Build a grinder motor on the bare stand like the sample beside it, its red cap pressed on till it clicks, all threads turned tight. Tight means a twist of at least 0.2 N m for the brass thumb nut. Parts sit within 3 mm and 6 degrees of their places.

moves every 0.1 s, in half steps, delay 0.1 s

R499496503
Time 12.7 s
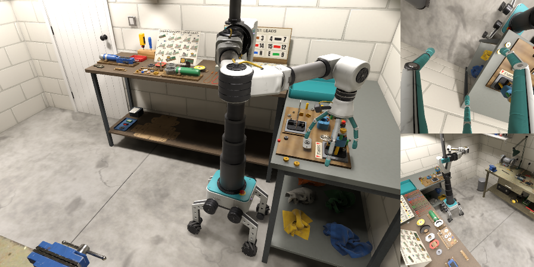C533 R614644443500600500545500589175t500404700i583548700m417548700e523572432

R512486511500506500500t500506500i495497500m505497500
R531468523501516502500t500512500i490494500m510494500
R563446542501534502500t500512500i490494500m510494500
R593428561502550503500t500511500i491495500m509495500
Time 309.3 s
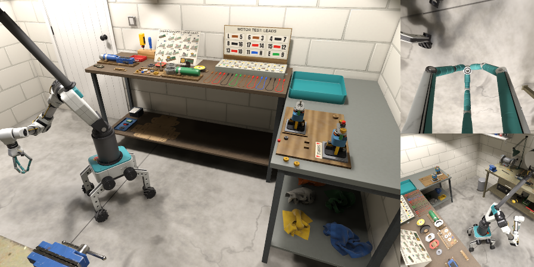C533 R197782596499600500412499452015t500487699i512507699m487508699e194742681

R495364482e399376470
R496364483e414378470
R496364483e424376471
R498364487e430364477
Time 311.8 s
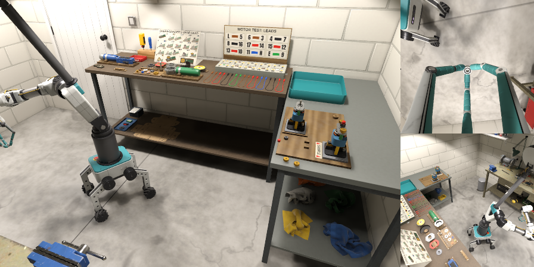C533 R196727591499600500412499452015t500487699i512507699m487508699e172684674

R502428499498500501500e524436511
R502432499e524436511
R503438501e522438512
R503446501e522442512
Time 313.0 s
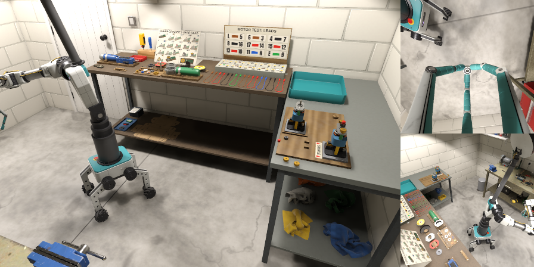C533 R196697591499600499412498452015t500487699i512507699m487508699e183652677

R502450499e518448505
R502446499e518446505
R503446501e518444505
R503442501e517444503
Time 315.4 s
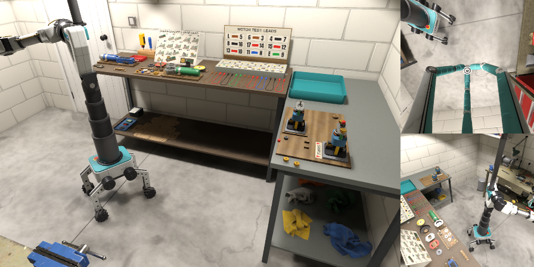C533 R196644591500600500413500452015t500487699i512507699m487508699e195599678

R503460501e505464504
R503466501e504472502
R504476499e503484501
R504484499e503498498
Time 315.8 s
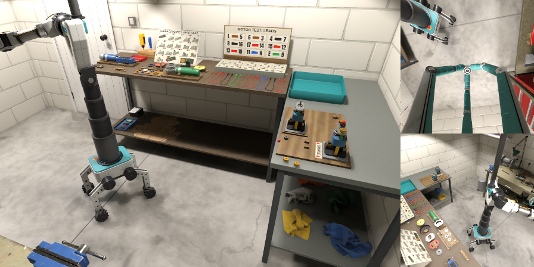C533 R195638591500600500412500452015t500487699i512507699m487507699e196594678

Re502502499
hold
hold
B500501501
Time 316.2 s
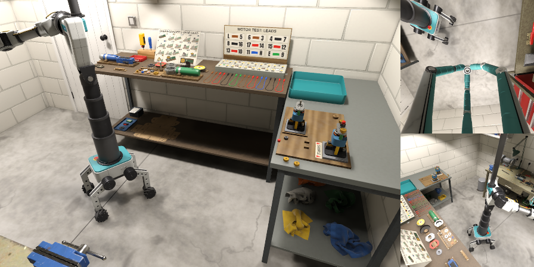C533 R196637591500600500413500452015t500487699i512507699m487507699e196594677

B501503504
B503506509
B505510514
B506515519
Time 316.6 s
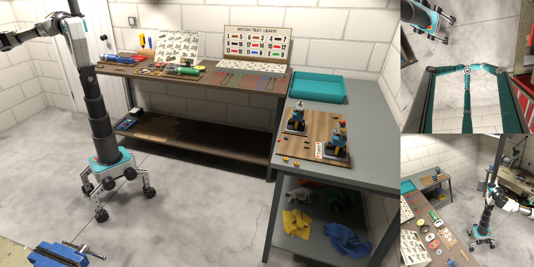C533 R197636586500600500414500450015t500487699i512507699m487507699e196594672

B507519524
B509523529
B510526534
B511529539
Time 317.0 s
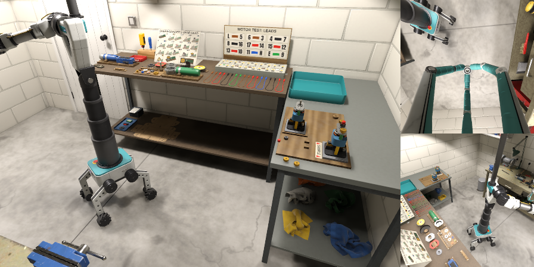C533 R206636567500600500418500443015t500487699i512507699m487507699e198594652

B512532544
B514536549
B515539553
B516542557
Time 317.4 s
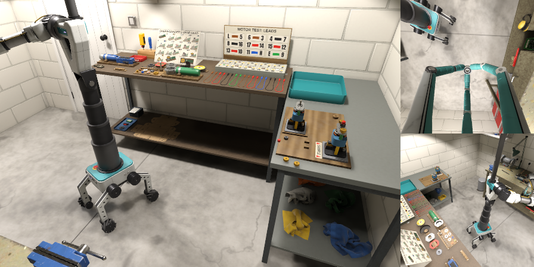C533 R223636537500600500427500432015t500487699i512507699m487507699e203594620

B517546560
B518549564
B518552568
B519554572
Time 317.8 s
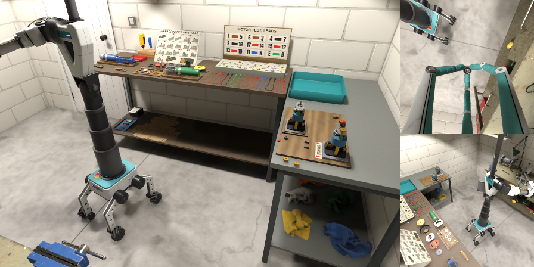C533 R253637501500600500440500420015t500487699i512507699m487507699e218594579

B520556574
B520558577
B520560580
B521562582
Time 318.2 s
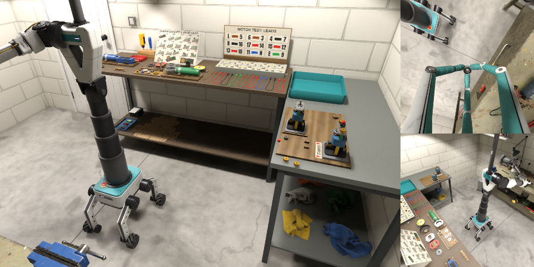C533 R297637465500600500460500408015t500487699i512507699m487507699e245594534

B522564584
B522566586
B522567588
B523567589
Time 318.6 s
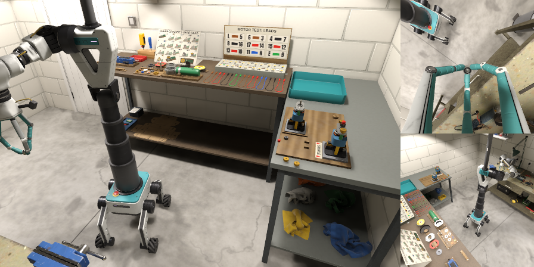C533 R354637438500600500483500401015t500487699i512507699m487507699e287594492

B523568590
B523569590
B523569591
B523569591
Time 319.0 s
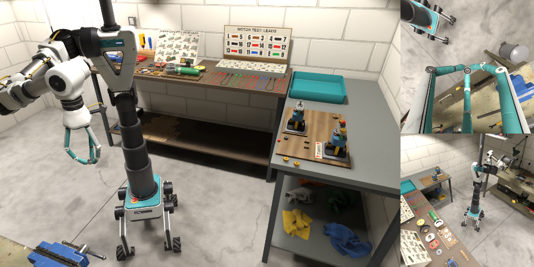C533 R419637426500600500510500400015t500487699i512507699m487507699e340594461

B523568591
B522568590
B522567589
B522567587
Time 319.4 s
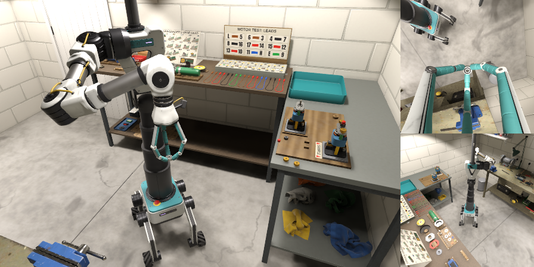C533 R485637431499600500535500406015t500487699i512507699m487507699e400594444

B522566586
B522564585
B522562583
B521561580
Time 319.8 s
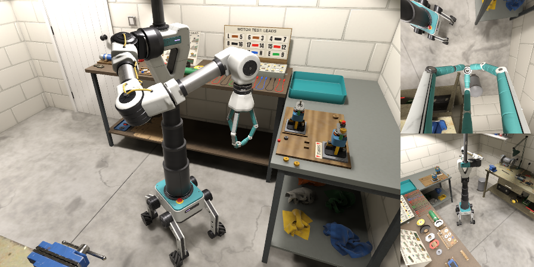C533 R544637452499600500557500418015t500487699i512507699m487507699e458594443

B520559578
B519557575
B519554572
B519552569
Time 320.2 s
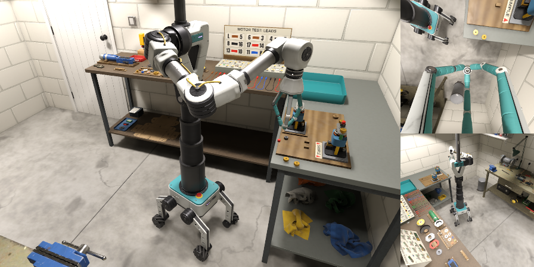C533 R591636482499600500574500432015t500487699i512507699m487507699e509594455

B518549565
B516546561
B515543558
B515540554
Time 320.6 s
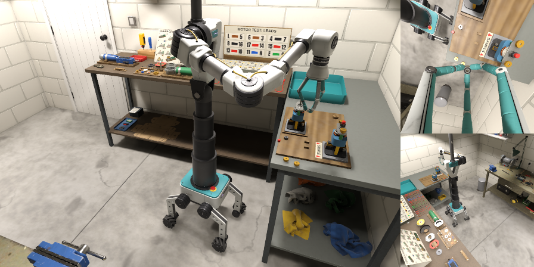C533 R624636514500600500585500447015t500487699i512507699m487507699e548594472

B514537549
B513533544
B511530540
B510526535
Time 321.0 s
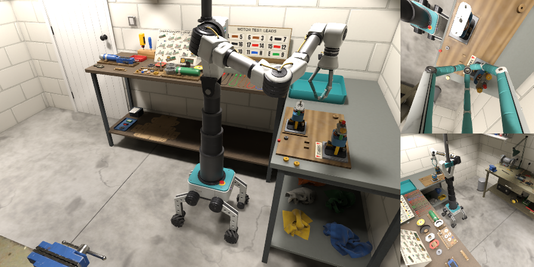C533 R642637537500600500590500457015t500487699i512507699m487507699e569594485

B509523531
B508519526
B506515521
B504511515
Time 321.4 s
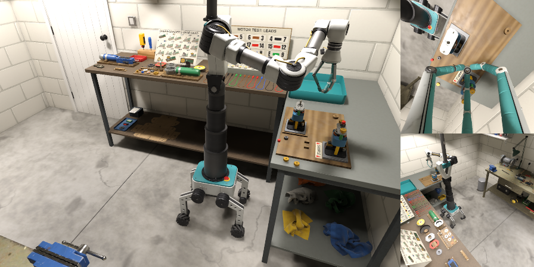C533 R654637557500600500594500466015t500487699i512507699m487507699e588594500

B503507510
B502504505
Rt499509497i484495494
hold
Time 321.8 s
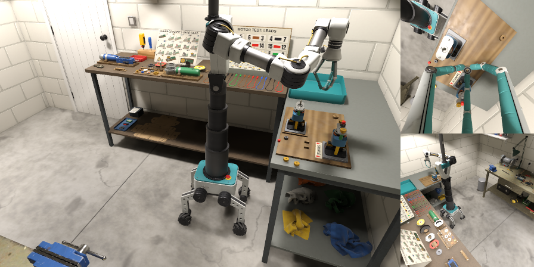C533 R656636561500600500595500467015t500487699i512507699m487507699e592594503

hold
hold
hold
R476508511500502500500e492486484
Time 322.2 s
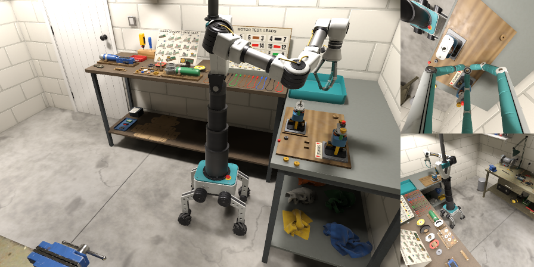C533 R656636561500600500595500467015t500487699i512507699m487507699e592594503

R449522517e478474462
R409552526500506500500e462462441
R385574532500506500500e451486439
R387576531500508500500e452512452
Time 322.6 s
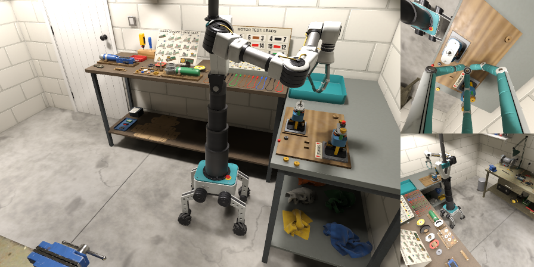C533 R645644564500600499594500465015t500487699i512507699m487507699e587589496

R408558527e463526469
R444532517
hold
hold
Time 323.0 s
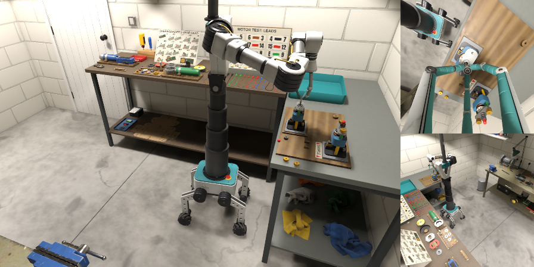C533 R632652567500600500593499463015t500487699i512507699m487507699e582593492

Rt499510497i485494494m519490492
hold
hold
R499502503
R498506501
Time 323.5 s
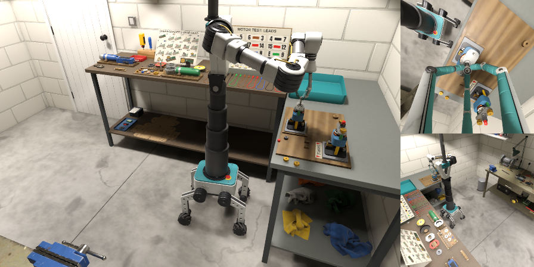C533 R632652567500600500593500463015t500487699i512507699m487507699e582593492

R497508502
R497508502
R498506504
R499506503
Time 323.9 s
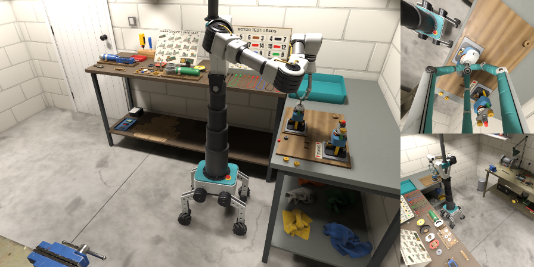C533 R632653567500600500593500463015t500487699i512507699m487507699e582594492

hold
hold
hold
R498504501t499518494i475488489m529485486
Rt499525490i466482483m538480480
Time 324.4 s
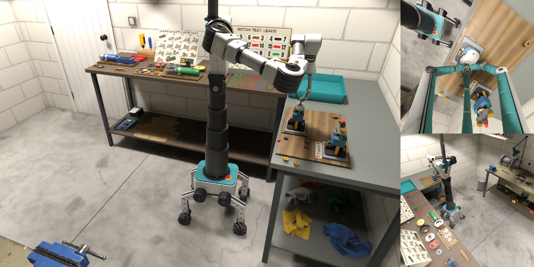C533 R632654567500600500593500463015t500487699i512507698m487507698e582594492

R497508502t499526489i465482482m538479479
R498510504t499525489
R498512504t499524490
R498514504t499524490
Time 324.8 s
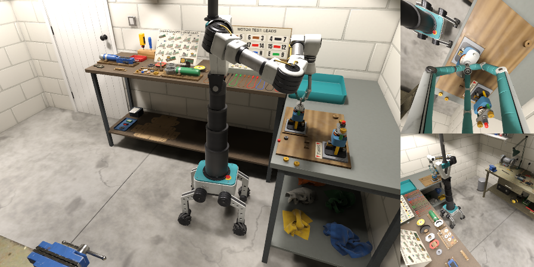C533 R632654567500600500593500463013t500489698i512506698m488508698e582594492

hold
Rt499523490i464484482
Rt499523491
hold
R498508501
hold
Rt499512496i481492493m520488492
Rt500500499i500500501m500500501
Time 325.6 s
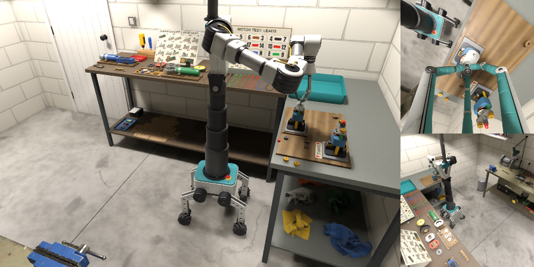C533 R632655567500600500593499463014t500489697i512506698m487509698e582595492

R498506501t500499500i501500500m499500500
R498504501t500499500i501501500m499501500
R499496503t500498500i501501499m500500499
R498490504t500499500
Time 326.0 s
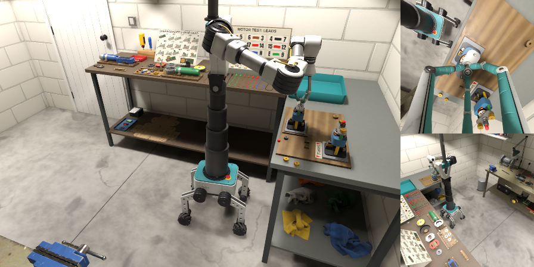C533 R632656567500600500593500463019t500486697i514507698m485510699e582595492

R498484504
R498478504
R498476504
R499474503
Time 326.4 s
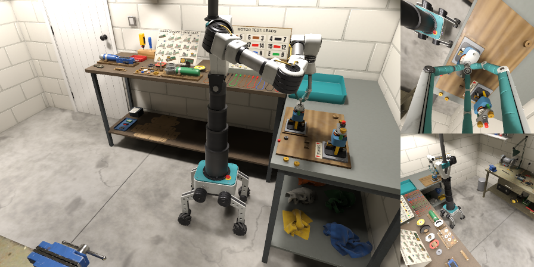C533 R632653567500600500593500463019t500485697i514507698m485510698e582594492

R499478503
Rt500497501i502501501m499500501
Rt500496502i502502502
Rt500496502m498500501
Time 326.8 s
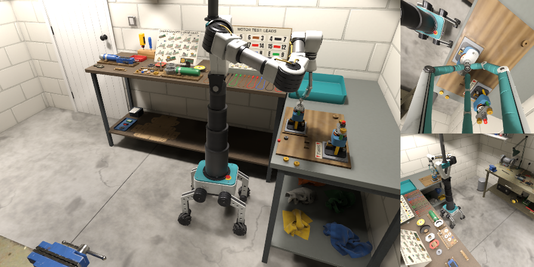C533 R632650567500600500593500463023t500483699i516508699m484510699e583592492

Ri501501501
Rt500499500i501501500
Rt500503500i497498500m502499500
Rt500505500i495497500m504497500
Rt500505500
Rt500505500i495497500m504497500
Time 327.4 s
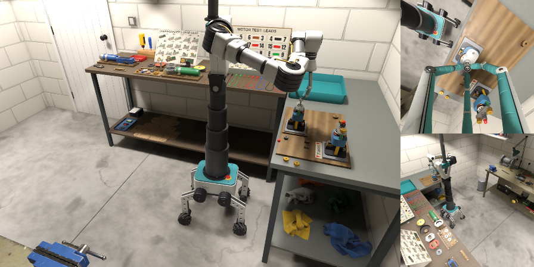C533 R632650567500600500593500463016t500486700i512507700m486507699e583592492

Rt500504500i496498500m504498500
Rt500502499i497499499m502499499
Rt500506498i492495497m508496497
Rt500501500i498499500m502499500
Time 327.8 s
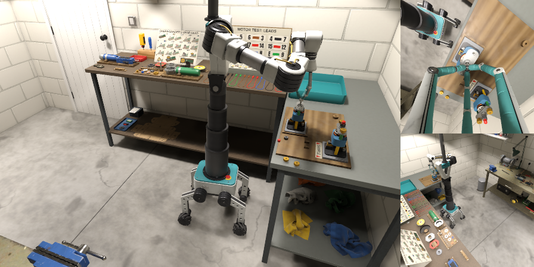C533 R632650567500600500593500463006t500490698i507504699m491505698e583592492

Rt500505499i493496498m507496498
Rt500509497i489494495m511494496
Rt500498501i503502501m498501501
R498496501
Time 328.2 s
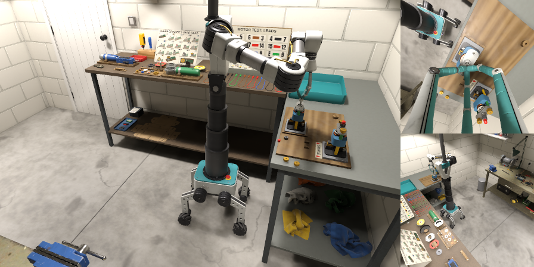C533 R632650567500600500593500463000t500493698i505503698m495503698e583592492

hold
R498502501
R498508504
R498514504
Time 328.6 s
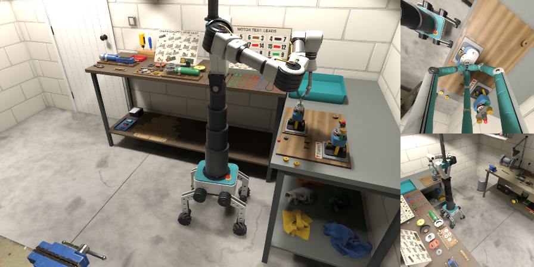C533 R632651567500600500593500463006t500490700i508505700m492504699e582593492

R498516504
R497520502
R497524502i502501501m500501501
R498530501
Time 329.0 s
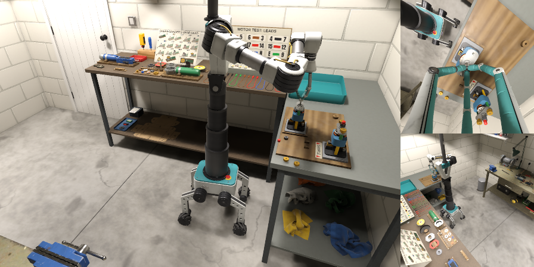C533 R632652567501600500593499463005t500490699i507504699m492504698e582593492

R498532501
R496538501i502502502m500502502
R496538501t500501500i501501501m500501501
R496534501t500506498i494497498m506498498
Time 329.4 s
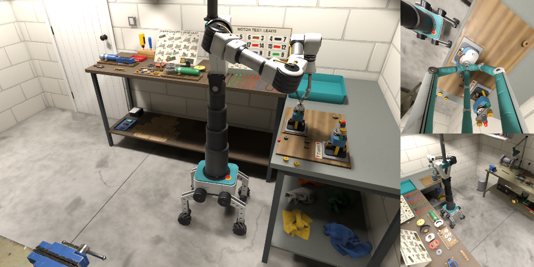C533 R633654567501600500593499463005t500490699i508504698m493503698e582595492

Rt500509497i490495497m509496497
Rt500506498i493496498m506497498
Rm505497499
hold
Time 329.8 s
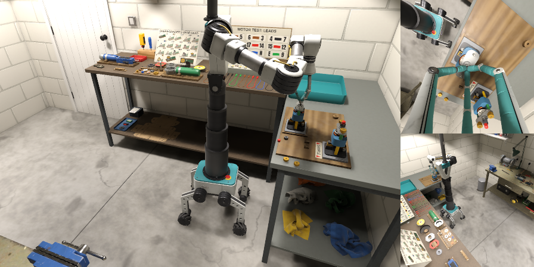C533 R633655567501600500593499463002t500492698i505503697m494503697e582595492

hold
R497528502
R497532502
R496536501
R496540501
hold
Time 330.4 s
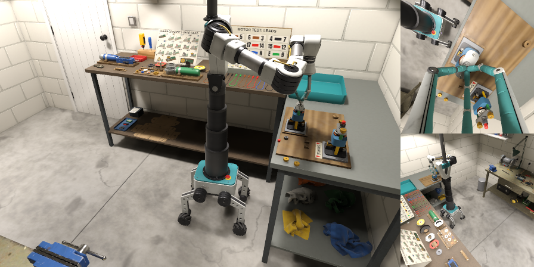C533 R633655568501600500593499463002t500491698i505503696m494503696e582595492

R496540501
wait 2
R497544499
R497548499
R497552499
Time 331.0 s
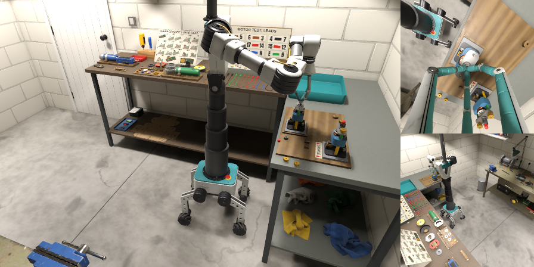C533 R633655568502600500593498463002t500491698i505503696m493503696e582596492

R496554501
hold
hold
R496536498t500504500i496498501m504498501
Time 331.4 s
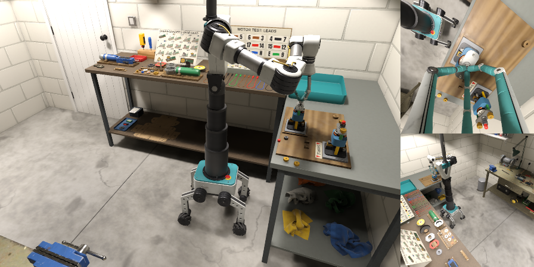C533 R633655568502600500593498463002t500491697i505504696m493503695e582596493

R496518498t500501500i499499500m502499500
R497500499t500499500i500500501m500501500
R498484501i501501500m499501500
R497482502t500499499
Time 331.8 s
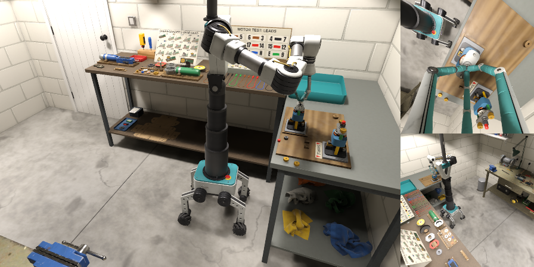C533 R632655567500600500593500463004t500490698i507503696m492503695e582595492

Rt500499500
Rt500497501i503502502m498502502
Rt500496502i505503503m496503503
Rt500496502i506503503m495503503
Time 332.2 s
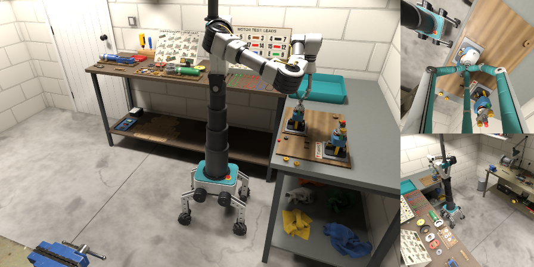C533 R632653567500600500593500463008t500488698i508505697m491505697e582594492

Rt500497501m496502502
Rt500504500i498499501m502499501
R499500503
R499504503t500501500i499500500m501500500
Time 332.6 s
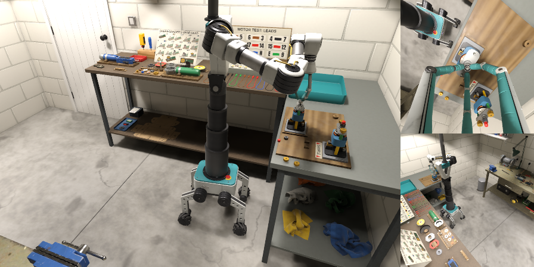C533 R632653567500600500593500463013t500488699i511507700m488506699e582594492

R499508503t500504499i494496498m506497498
R499510503t500501500i499499500m501499500e495500496
R499510503t500505499i494496498m506497498e495500496
R499508503t500499501i502501501m499501501e494502494
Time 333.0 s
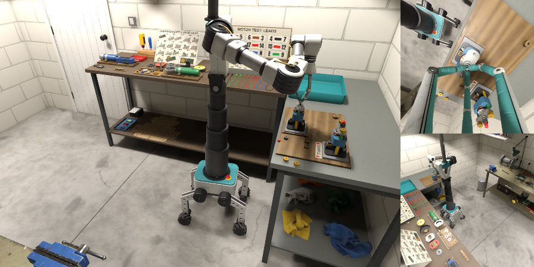C533 R633654567500600500593500463005t500491699i507504699m492504699e582594492

Rt500498501m499501501e494504494
Ri503502502m498501502
hold
Ri503502502m497502502
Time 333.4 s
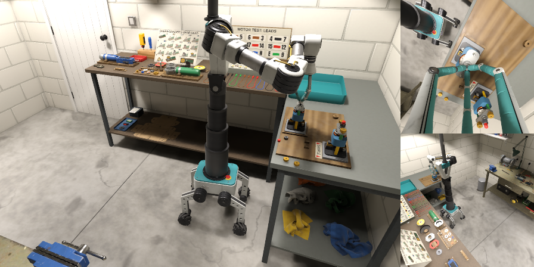C533 R633654567501600500593499463006t500489700i507504699m493504699e582594492

Ri503503502
Rt500499500i505504502m495503502
R497502502i506504502
R497496502m494503502
R495494503i506503502
R495492503i503502501m495502502
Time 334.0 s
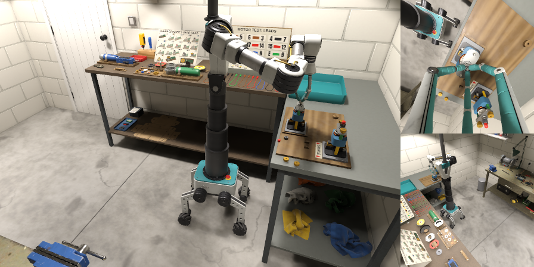C533 R632654567500600500593500463012t500488700i512507700m490506700e582594492

R492492505i498499499m499500500
R492494505i497498499m502499499
R492502505m503498499
R496508505
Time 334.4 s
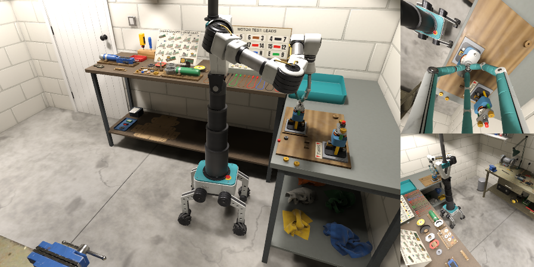C533 R631653568500600500593500463013t500488700i511507700m488507700e582594492

R498512504
R498512504
R498514504
R498518504
